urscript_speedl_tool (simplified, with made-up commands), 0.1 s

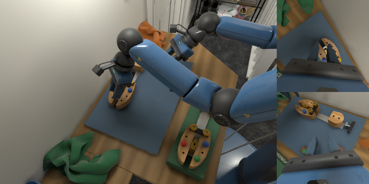R 69 590 557, -69 71 -16, -23 -1 97, 35. L -121 573 408, -33 94 -12, -37 -1 93, 28. Base. Camera 672, -5 82 57, 100 6 0

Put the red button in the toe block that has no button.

right: speedl(in_tool([-0.105, -0.130, -0.088, 0.07, 0.00, -0.08]), a=5)
right: rq_move(159)
left: speedl(in_tool([0.094, -0.191, 0.030, -0.25, 0.89, 0.48]), a=5)
left: rq_move(179)
set_base([0.000, 0.000, 0.00])
